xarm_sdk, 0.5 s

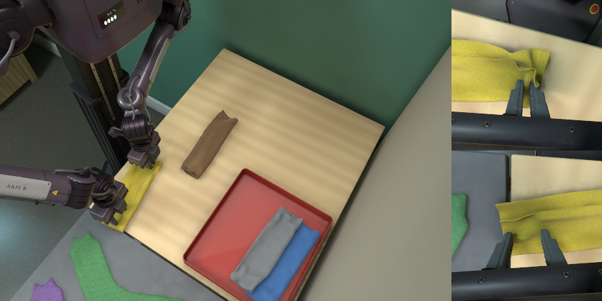R 236 -265 825, 5 0 -100, -29 96 -1, 40. L 182 -82 815, 5 1 -100, -29 96 -1, 9. Base. Camera 722 -386 1957, -30 38 -88, 76 64 2
right.set_servo_cartesian([235.7, -264.7, 825.2, -179.3, 2.8, -163.2])
right.set_gripper_position(307)
left.set_servo_cartesian([181.7, -81.5, 815.4, -179.5, 2.9, -163.4])
left.set_gripper_position(68)
base.move(0.0, 0.0, 0.0)

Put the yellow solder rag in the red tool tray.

right.set_servo_cartesian([236.5, -264.6, 818.9, -179.3, 2.9, -163.2])
right.set_gripper_position(283)
left.set_servo_cartesian([180.6, -78.7, 811.0, -179.9, 3.0, -163.4])
left.set_gripper_position(49)
base.move(-0.1, 0.1, 0.0)
